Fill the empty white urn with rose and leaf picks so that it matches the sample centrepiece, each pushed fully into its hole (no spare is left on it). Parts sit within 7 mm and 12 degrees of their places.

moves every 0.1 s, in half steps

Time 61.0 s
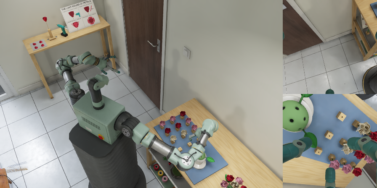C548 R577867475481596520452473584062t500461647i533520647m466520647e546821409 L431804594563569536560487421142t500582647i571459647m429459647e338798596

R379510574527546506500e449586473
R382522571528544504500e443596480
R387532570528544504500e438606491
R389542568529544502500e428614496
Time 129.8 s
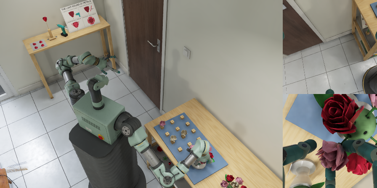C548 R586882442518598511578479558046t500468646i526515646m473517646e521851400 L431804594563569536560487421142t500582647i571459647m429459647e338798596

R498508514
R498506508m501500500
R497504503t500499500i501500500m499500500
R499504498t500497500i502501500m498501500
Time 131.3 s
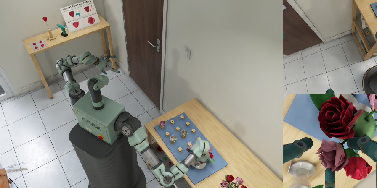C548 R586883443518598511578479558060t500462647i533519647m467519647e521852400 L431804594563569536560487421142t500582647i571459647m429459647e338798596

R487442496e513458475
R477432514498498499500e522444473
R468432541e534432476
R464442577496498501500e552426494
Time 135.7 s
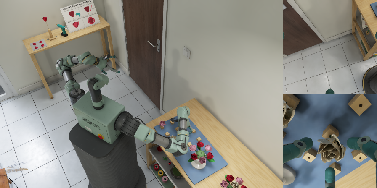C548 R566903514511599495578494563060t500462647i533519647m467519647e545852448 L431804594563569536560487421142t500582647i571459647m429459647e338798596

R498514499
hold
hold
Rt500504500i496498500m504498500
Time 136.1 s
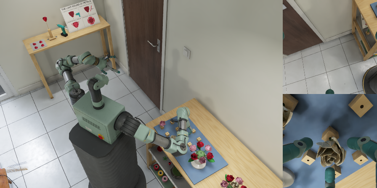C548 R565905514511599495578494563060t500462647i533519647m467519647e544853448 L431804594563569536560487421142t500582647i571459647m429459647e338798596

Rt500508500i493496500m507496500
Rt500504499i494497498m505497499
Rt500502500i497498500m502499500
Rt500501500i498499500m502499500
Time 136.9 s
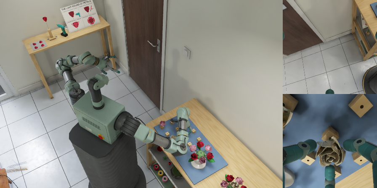C548 R565905514511599495578494563047t500468646i528516647m472516646e544853448 L431804594563569536560487421142t500582647i571459647m429459647e338798596

hold
R501488498502500501500
R501476498
R501456496e513482499
R500436492e522470496
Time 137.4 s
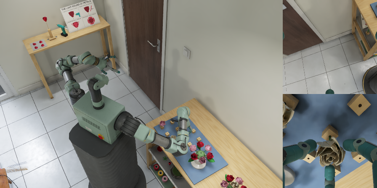C548 R566902514511599496578494563047t500468646i527515647m473516646e545851448 L431804594563569536560487421142t500582647i571459647m429459647e338798596

R506418471502498499500e528454473
R513406447506496500500e532436445
R519396424510494501500e527426412
R524392407516490502500
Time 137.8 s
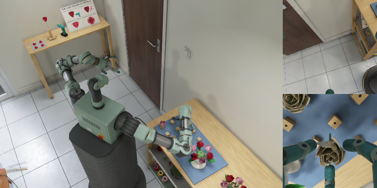C548 R567889508512599499577492564047t500468646i527515647m473516646e549843440 L431804595563569536560487421142t500582647i571459647m429459647e338798596

R527388397518488501500
R529390396520486502500
R527400404518488501500e491396383
R526412416515488500500e484412402
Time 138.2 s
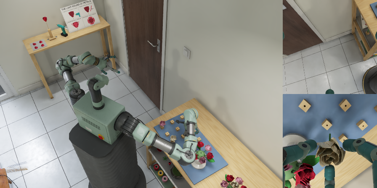C548 R572873492510599510573485567046t500469646i527515646m473515646e550827419 L431803594563569536560487421142t500582647i571459647m429459647e338798596

R526422424511490499500e478446425
R534426416506492500500e471484440
R540430401e468508451
R551450386494500500500e470512458
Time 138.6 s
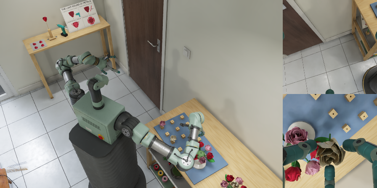C548 R577861480510598516569482570046t500469646i527515646m473515646e545822408 L431804594563569536560487421142t500582647i571459647m429459647e338798596

R555476378484506498500e476508468
R551506392476512497500e486502482
R541526414471514498500
R526532445473514499500
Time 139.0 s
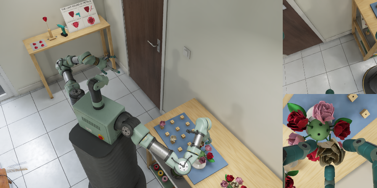C548 R585860463511599506572488568046t500469646i527515646m473515646e542824404 L431803594563569536560487421142t500582647i571459647m429459647e338798596

R515528469480510498500
R506516485
hold
R497500495
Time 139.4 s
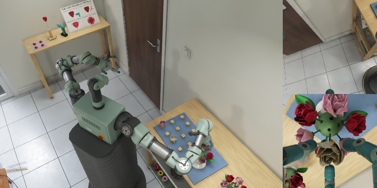C548 R588864459511599497575494566046t500469646i527515646m473515646e543822404 L431804594563569536560487421142t500582647i571459647m429459647e338798596

hold
R497498497
hold
Rm505499499
R496498501
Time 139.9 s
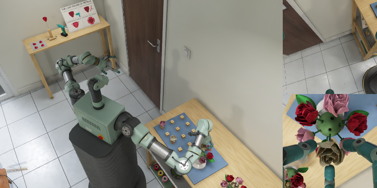C548 R588865459511599497575494566046t500469646i527515646m473515646e543822404 L431804594563569536560487421142t500582647i571459647m429459647e338798596

R494500500
R491504502499500498500
R489508501
R491512502
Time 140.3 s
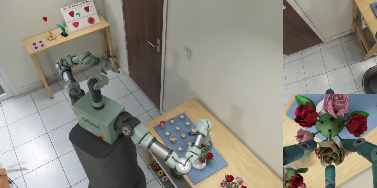C548 R587865459512599496575493566046t500469646i527515646m473516646e542823404 L431804594563569536560487421142t500582647i571459647m429459647e338798596

R496514499m504497499
R501514498
R505514497
R503514497
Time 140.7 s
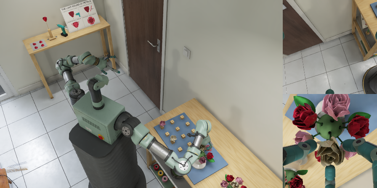C548 R587868459512599496575493566046t500469646i527515646m473516646e542824404 L431804594563569536560487421142t500582647i571459647m429459647e338798596

R499514498
R496516499
R496518499
R496518499
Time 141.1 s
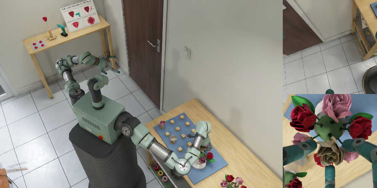C548 R587871459512599496575493566046t500469646i527515646m473516646e541826404 L431804594563569536560487421142t500582647i571459647m429459647e338798596

R496516499t500503499i496498499m503497499
R496512499t500501500i499499500m501499500
Rt500499500i501500500m500501500
R499500498t500498500i502501500m498501500
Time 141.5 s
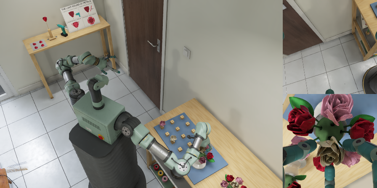C548 R587873459512599496575493566047t500468646i528515647m472516646e541828404 L431804594563569536560487421142t500582647i571459647m429459647e338798596

Rt500497500i503502500m497502500
Rt500496500i504502500m496502500
Rt500495500i504503500
hold
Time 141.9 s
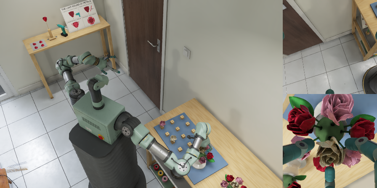C548 R587874459512599496575493566056t500464646i531517647m469518646e541828404 L431804594563569536560487421142t500582647i571459647m429459647e338798596

Ri502502500m498501500
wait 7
R496496499
hold
hold
R494488500
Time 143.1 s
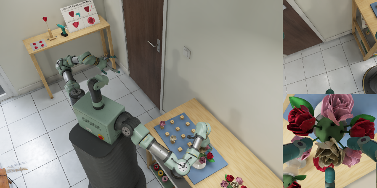C548 R587874459512599496575493566060t500462646i533519647m467519646e541828404 L431804594563569536560487421142t500582647i571459647m429459647e338798596

R494478500
R492460500499500502500e512472501
R487444501
R477428502
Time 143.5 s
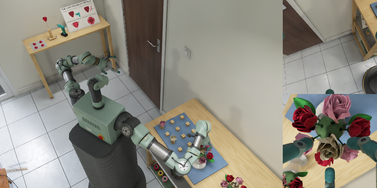C548 R586868459512599496575494566060t500462646i533519647m467519646e542825404 L431804594563569536560487421142t500582647i571459647m429459647e338798596

R465420500
R452422499
R445432497
R451448497
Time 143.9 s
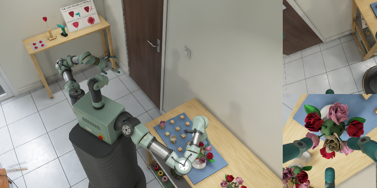C548 R580857459512599496575494566060t500462646i533519647m467519646e542818401 L431804594563569536560487421142t500582647i571459647m429459647e338798596

R461464497
R478478498
R488488499
hold
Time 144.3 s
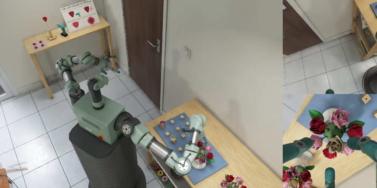C548 R576853459511599496575494566060t500462646i533519647m467519646e542816400 L431804594563569536560487421142t500582647i571459647m429459647e338798596

R496496499
hold
hold
hold
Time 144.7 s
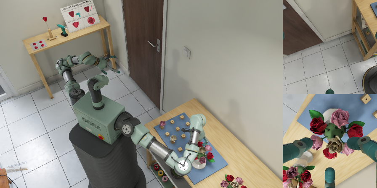C548 R576853459511599496575494566060t500462646i533519647m467519646e542816400 L431804594563569536560487421142t500582647i571459647m429459647e338798596

hold
hold
hold
hold
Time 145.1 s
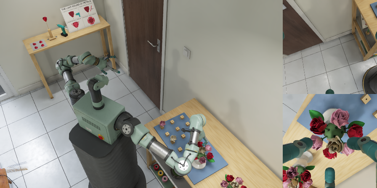C548 R576853459511599496575494566060t500462646i533519647m467519646e542816400 L431804594563569536560487421142t500582647i571459647m429459647e338798596

done
